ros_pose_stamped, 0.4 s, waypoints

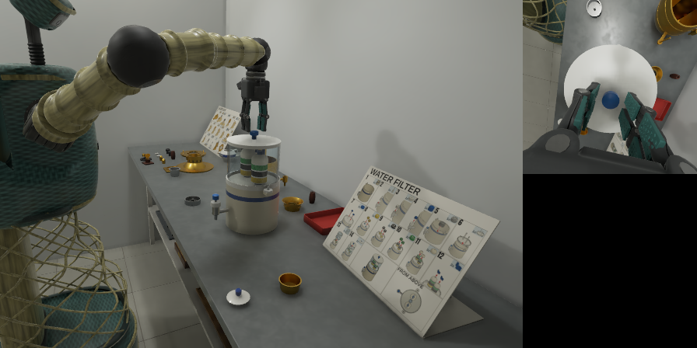R 645 -421 363, 0 1 -100, 100 -9 0, 44. Base. Camera 84 -1402 557, 50 81 -31, 86 -51 4
pose: {position: {x: 0.6452, y: -0.4207, z: 0.3631}, orientation: {x: -0.739, y: -0.674, z: -0.001, w: 0.002}}
gripper: {position: 0.0445}
base: {forward: 0.0000, left: 0.0000, turn_left: 0.000}

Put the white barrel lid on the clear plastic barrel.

pose: {position: {x: 0.6111, y: -0.4086, z: 0.4313}, orientation: {x: -0.739, y: -0.673, z: 0.001, w: -0.002}}
